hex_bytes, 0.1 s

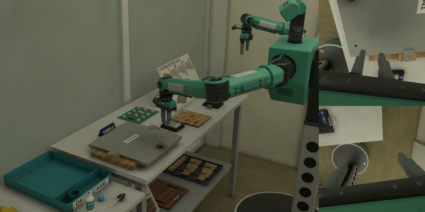R 570 700 2651, 0 100 0, 46 1 89, 110. L 35 894 1944, 0 100 0, -68 0 73, 28. Base. Camera 1887, 0 38 92, 100 0 0

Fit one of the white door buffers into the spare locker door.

8008008008008008000006DC8BD821800800800BE4800800800
